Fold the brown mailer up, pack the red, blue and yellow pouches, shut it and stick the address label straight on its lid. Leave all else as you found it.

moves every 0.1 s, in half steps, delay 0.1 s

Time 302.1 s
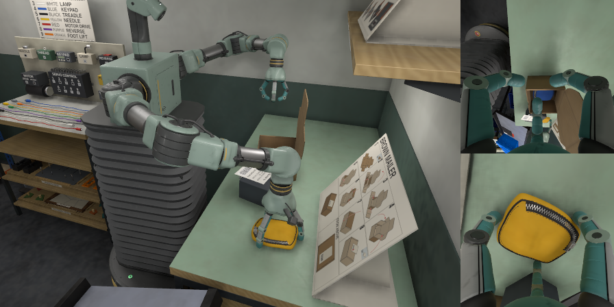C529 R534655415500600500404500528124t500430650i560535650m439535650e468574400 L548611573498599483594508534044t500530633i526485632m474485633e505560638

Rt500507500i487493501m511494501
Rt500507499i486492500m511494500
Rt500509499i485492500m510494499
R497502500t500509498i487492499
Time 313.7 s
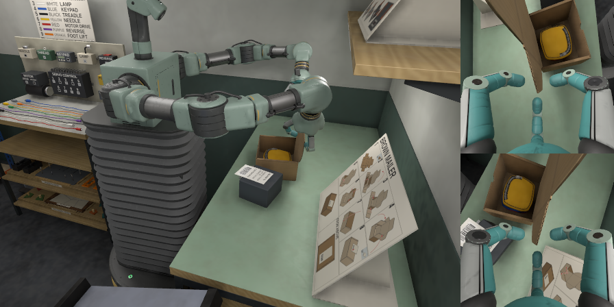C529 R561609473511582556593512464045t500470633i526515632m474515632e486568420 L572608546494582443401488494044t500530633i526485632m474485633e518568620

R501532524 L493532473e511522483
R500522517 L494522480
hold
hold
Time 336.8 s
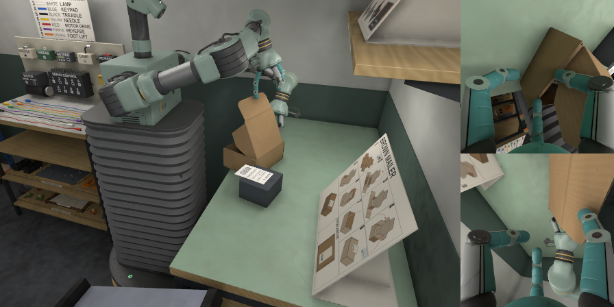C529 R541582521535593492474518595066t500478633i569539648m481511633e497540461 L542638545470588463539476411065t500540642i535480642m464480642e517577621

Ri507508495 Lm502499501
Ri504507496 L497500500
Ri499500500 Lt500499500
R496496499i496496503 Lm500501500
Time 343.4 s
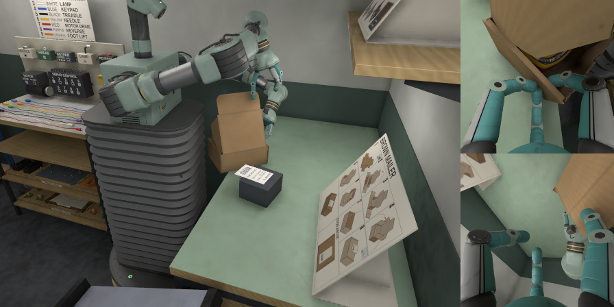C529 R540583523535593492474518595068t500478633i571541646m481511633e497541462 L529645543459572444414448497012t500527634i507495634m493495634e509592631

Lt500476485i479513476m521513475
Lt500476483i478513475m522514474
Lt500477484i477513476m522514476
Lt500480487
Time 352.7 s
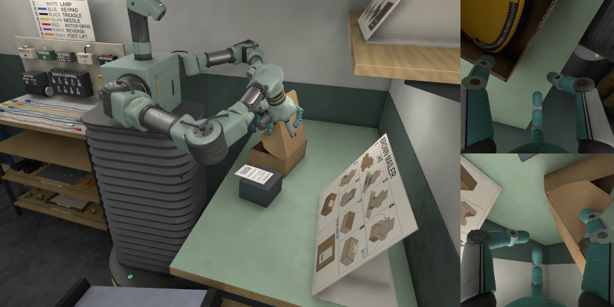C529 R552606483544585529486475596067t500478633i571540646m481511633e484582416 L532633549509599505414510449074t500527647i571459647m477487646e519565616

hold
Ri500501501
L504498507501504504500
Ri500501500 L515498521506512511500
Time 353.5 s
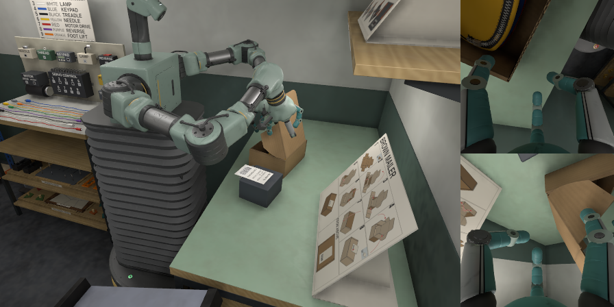C529 R552606483544585529486475596069t500478633i572542646m481511633e484582416 L536637553501600508410504457074t500527647i571459647m477487646e519566616

Ri498499501 L506554500
Ri499499501 L501550499
L500546500
L500546500
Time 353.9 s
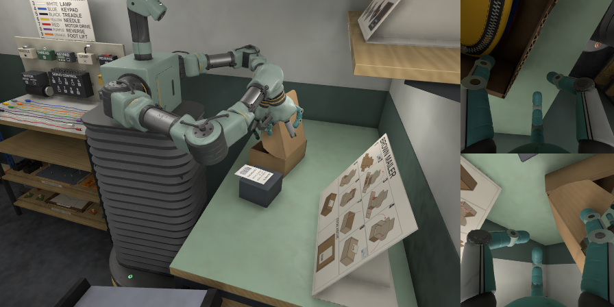C529 R552606483544585529486475596068t500478633i571541647m481511633e484582416 L537647553500600509410504457074t500527647i571459647m477487646e520572615

L501540499500500500500
L503530492
L501516487
Ri500501500 L497506483
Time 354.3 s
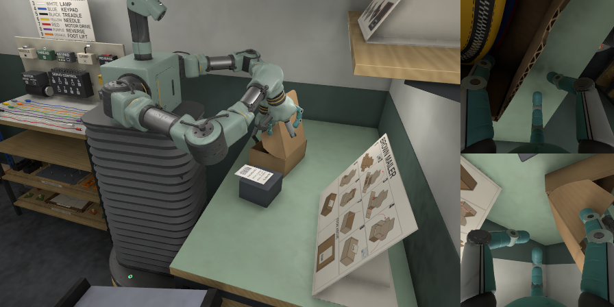C529 R552606483544585529486475596068t500478633i571541647m481511633e484582416 L538652553500600509410503457074t500527647i571459647m477487646e521575614

L492500483
L487498482
Ri500501499 L487498482
L487496482
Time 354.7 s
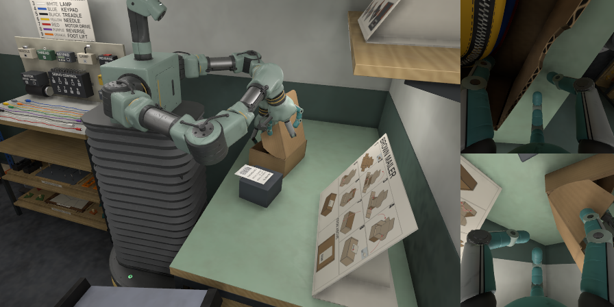C529 R552606483544585529486475596068t500478633i571541647m481511633e484582416 L536653550500600509410504457073t500527647i570459647m477487646e522576611

L490496484
hold
L496498496
Ri501500501
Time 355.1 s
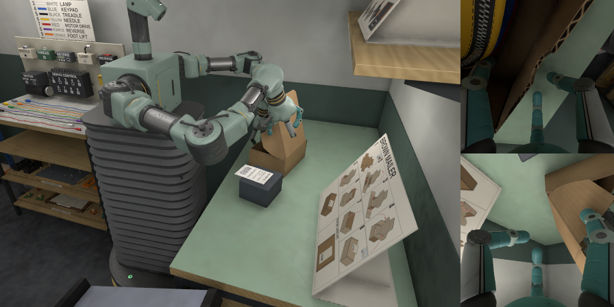C529 R552606483544585529486475596068t500478633i571541646m481511633e484582416 L535653548500600509410504457073t500527647i570459647m477487646e523576609

hold
hold
hold
Ri499501500 L494488511500502500500
Ri499501499 L490474521
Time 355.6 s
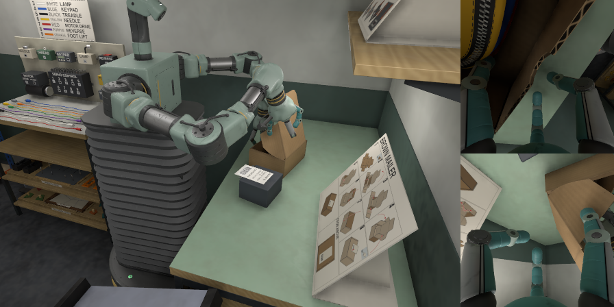C529 R552606483544585529486475596068t500478633i572541647m481511633e484582416 L535653547500600509410504457073t500527647i570459647m477487646e523576609

Ri502503497 L489446525494502497500
Ri501502497 L487422524489502497500
Ri501501499 L489406520484502496500
Ri499499501 L491402523480500497500
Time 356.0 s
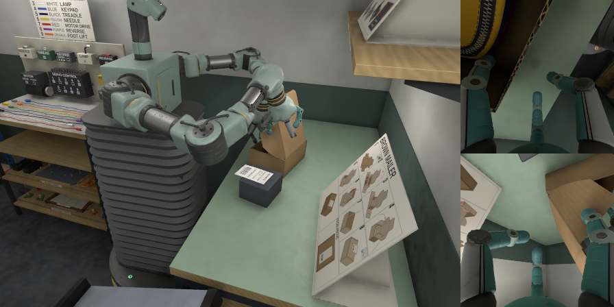C529 R552606483544585529486475596069t500478633i572542645m481511633e484582416 L534644551501600505409503458073t500527647i570459647m477487646e519570618

Ri499499502 L505406540469500503500
Ri499498502 L522414557459502510500
Ri499499501 L541424564452504514500
L555430553449506517500
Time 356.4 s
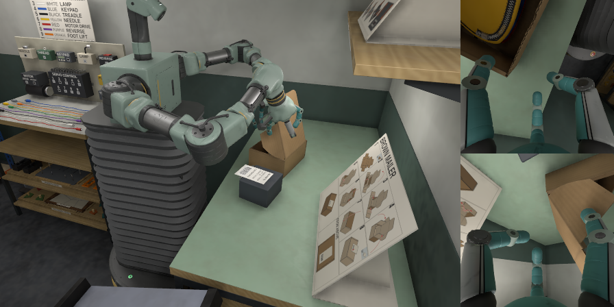C529 R552606483544585529486475596068t500478633i571541647m481511633e484582416 L535630556500599489409496458073t500527647i570459647m477487646e512567630

L565438526449506517500
R499498499i500501499 L568446497455506517500
Ri500502499 L558458473467504513500
L545468461477504508500
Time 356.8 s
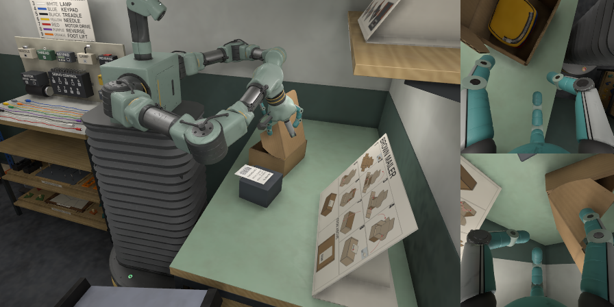C529 R552606483544585529486475596067t500478633i571540647m481511633e484582416 L546618561488590458410473467073t500527647i570459647m477487646e506570637

L531474455486502506500
Ri500501500 L524478456490502504500
Ri501500501 L514484469
hold
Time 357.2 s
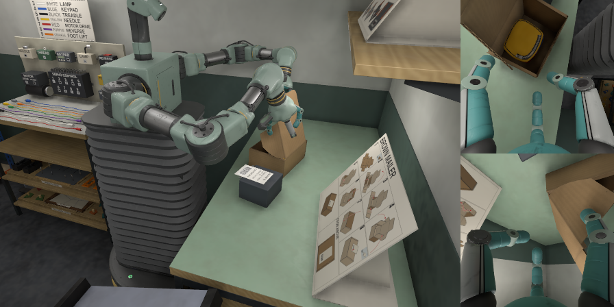C529 R552606483544585529486475596068t500478633i571542646m481511633e484582416 L552614554484586451410467471073t500527647i570459647m477487646e511570631

Ri500499501 L500496494
Ri499499500
hold
hold
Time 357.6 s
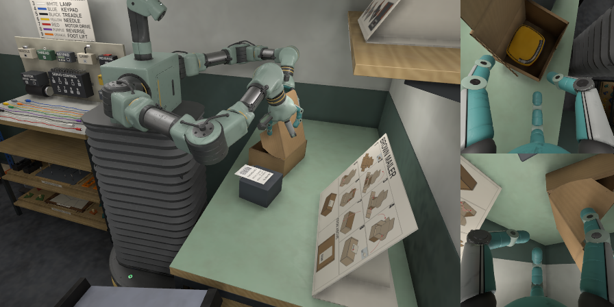C529 R552606483544585529486475596068t500478633i571541647m481511633e484582416 L553613553484585450410466471073t500527647i570459647m477487646e511570631

hold
L492498494
L487498490
R499498507 L486498489
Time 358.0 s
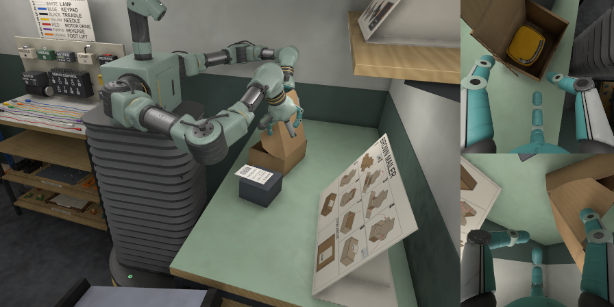C529 R552606483544585529486475596068t500478633i571541647m481511633e484582416 L553613552484585450410466471073t500527647i570459647m477487646e511570631

R501498513 L489496489
R504498518i500501500 L492496489i501501500
R507498518i499502499 L494496486i502502500
R510498518i498503499 L494496486
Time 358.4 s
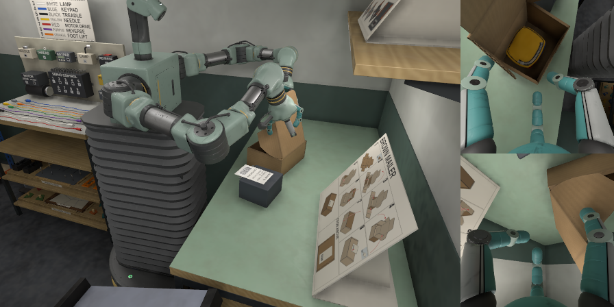C529 R553606485544585529486475596068t500478633i572540647m481511633e485582418 L551613551484585450410466471074t500527647i570458647m477487646e512570630

R510496518i497504500 L494494486i503504500
R508496511i496505501 Li503505500
Ri494505502 Li502507500
Ri490503503 L496496496500502500500i500509500
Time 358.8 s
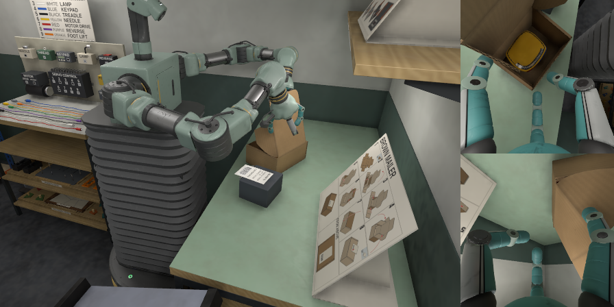C529 R554606488544585529485475596070t500478633i574542645m481511633e487581420 L551613549484585450411466471075t500527647i572457646m477487646e512570630

R499496501i487501504 Li499510501
Ri486499504 Li498510502
Ri486497504 Li498509503
Ri487496503 Li498509503
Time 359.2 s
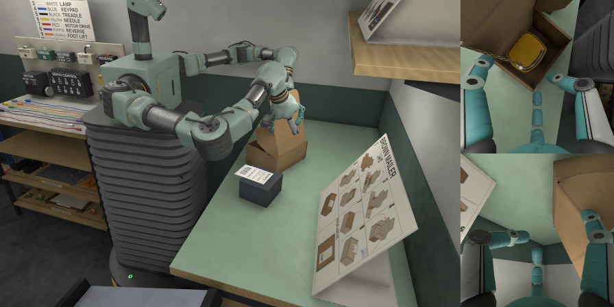C529 R555606488543585529485475596068t500478633i570542647m481511633e487581420 L551613549484585450411466470074t500527647i571460646m477487646e512570630

Ri491497502 Li498507503
Ri496500501 Li499506502
Ri505504499 Li500503501
Ri510507496 Li502500499
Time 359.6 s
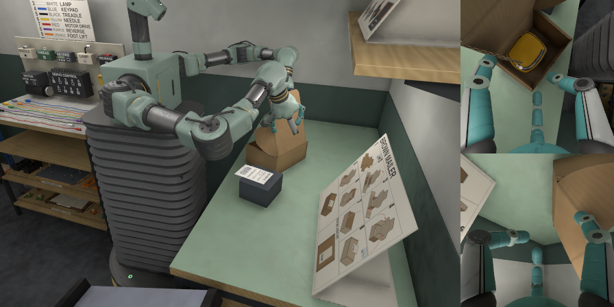C529 R555606488543585529485475596062t500478633i564537649m481511633e487581421 L551613549484585450411466470072t500527647i570462648m477487646e512570630

Ri512508494 Li504498497
Ri512508493 Li505496495
Ri507506496 Li506495495
Ri498502501 Li505496496
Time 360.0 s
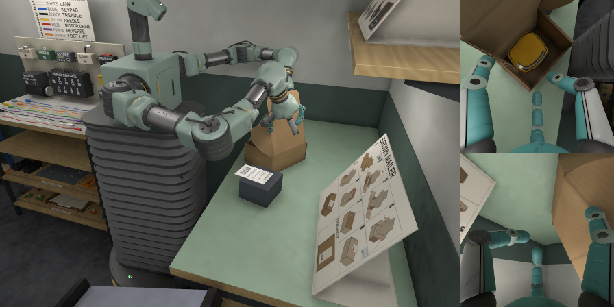C529 R555606488544585529486475596073t500478633i578545643m481511633e487581421 L551613549484585450411466471074t500527647i571459646m477487646e512570629

Ri494499503 Li503499499
Ri494499503 Li499503503
Li495508506
Li496510505
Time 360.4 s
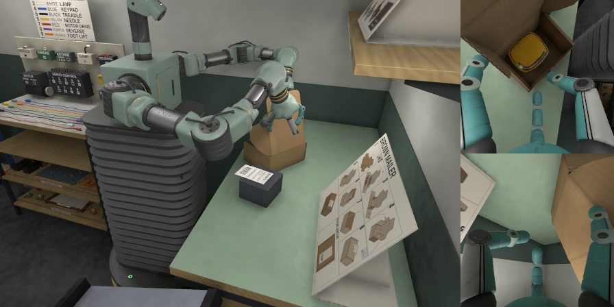C529 R555606488544585529486475596074t500478633i579546643m481511633e487581421 L551613549484585450410466471078t500527647i575454643m477487646e512570629

Li492513506
hold
hold
hold
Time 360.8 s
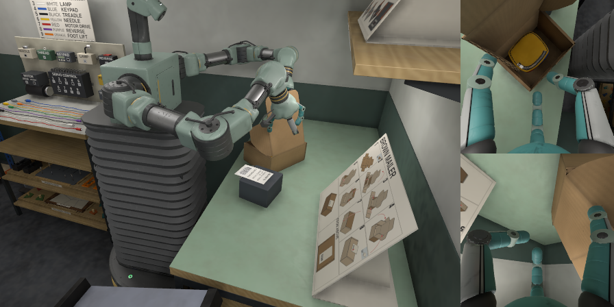C529 R555606488544585529486475596074t500478633i579546643m481511633e487581421 L551613549484585450410466471072t500527647i570463649m477487646e512570629

hold
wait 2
Rt500499501m499501501
Rt500490509i496499502m490506509
Rt500470516i494498503m472516516
